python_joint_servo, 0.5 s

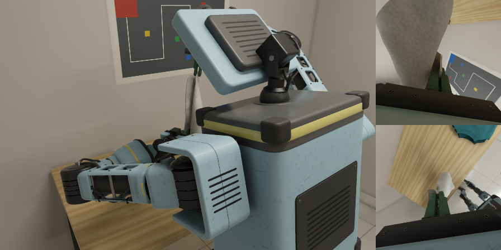R joints 138 20 -92 77 -66 102 106, 464 -94 562, 20 1 -98, -72 -68 -15, 6. L joints 82 36 -92 110 130 12 -57, 478 -53 319, 42 -91 0, 91 42 0, 3. Torso joints 509. Base. Camera -377 532 779, 76 -52 -39, -57 -82 -2
right.servo_j([2.417, 0.345, -1.604, 1.336, -1.156, 1.785, 1.854])
right.gripper.move(0.006)
left.servo_j([1.440, 0.627, -1.613, 1.920, 2.267, 0.217, -0.987])
left.gripper.move(0.003)
torso.move(0.509)
base.move(0.000, 0.000, 0.000)

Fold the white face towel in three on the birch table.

right.servo_j([2.403, 0.349, -1.619, 1.338, -1.158, 1.775, 1.902])
right.gripper.move(0.007)
left.servo_j([1.615, 0.666, -1.749, 1.931, 2.375, 0.157, -0.986])
left.gripper.move(0.000)
